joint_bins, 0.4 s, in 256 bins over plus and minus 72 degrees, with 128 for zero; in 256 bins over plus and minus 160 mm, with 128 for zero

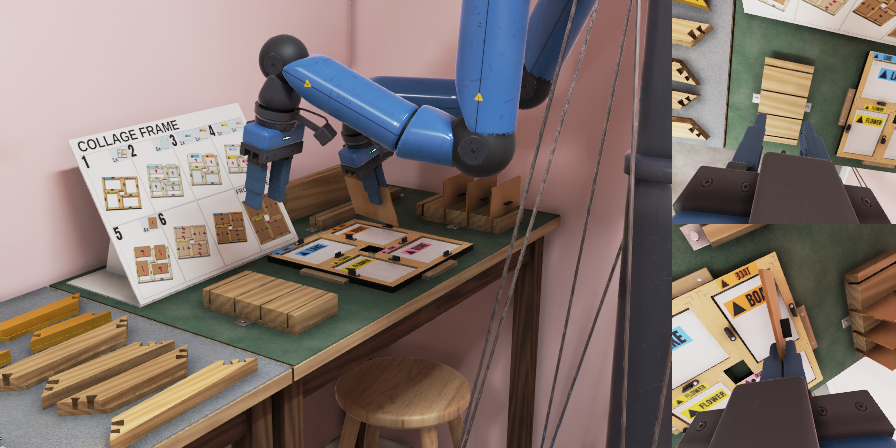R joints -24 16 75 -16 -103 36, 479 -101 95, -7 -33 -94, -21 -92 34, 7. L joints 15 -4 120 3 -105 -15, 425 299 195, 20 0 -98, -1 -100 0, 44. Torso joints 809. Base. Camera -549 1426 614, 57 -77 -30, -81 -59 -1

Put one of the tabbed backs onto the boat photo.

128 129 126 128 130 128 0 128 128 128 128 128 128 119 128 128 128 128
